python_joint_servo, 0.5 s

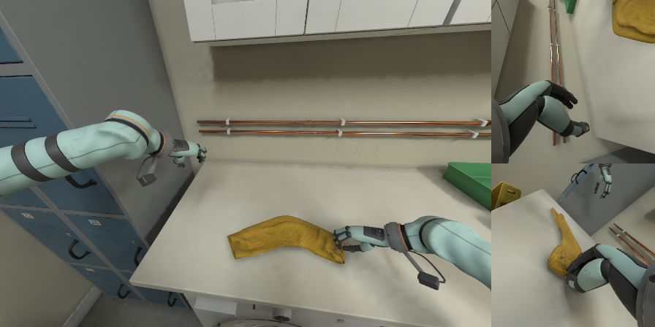R joints 45 64 -38 106 118 -56 -27, 485 -161 17, 8 27 -96, 28 92 28, 1, tips 14 37 101, 17 49 103, 4 51 104. L joints 73 94 -44 123 90 -67 18, 524 297 225, 47 34 -81, -67 74 -8, 39, tips 12 -13 105, 18 -65 105, 3 -65 106. Torso joints 214. Base. Head 15 24. Camera 167 24 481, 81 23 -54, 25 -97 -4
right.servo_j([0.782, 1.122, -0.670, 1.855, 2.066, -0.976, -0.465])
right.gripper.move(0.001)
right.move_thumb(0.014, 0.037, 0.101)
right.move_index(0.017, 0.049, 0.103)
right.move_middle(0.004, 0.051, 0.104)
left.servo_j([1.267, 1.643, -0.770, 2.144, 1.575, -1.162, 0.322])
left.gripper.move(0.039)
left.move_thumb(0.012, -0.013, 0.105)
left.move_index(0.018, -0.065, 0.105)
left.move_middle(0.003, -0.065, 0.106)
torso.move(0.214)
base.move(0.000, 0.000, 0.000)
head.move(0.260, 0.419)

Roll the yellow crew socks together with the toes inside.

right.servo_j([0.752, 1.098, -0.643, 1.840, 2.097, -0.959, -0.526])
right.gripper.move(0.000)
right.move_thumb(0.017, 0.062, 0.087)
right.move_index(0.017, 0.031, 0.094)
right.move_middle(0.004, 0.040, 0.100)
left.move_thumb(0.013, -0.013, 0.105)
left.move_index(0.018, -0.064, 0.105)
left.move_middle(0.003, -0.065, 0.105)
head.move(0.260, 0.421)
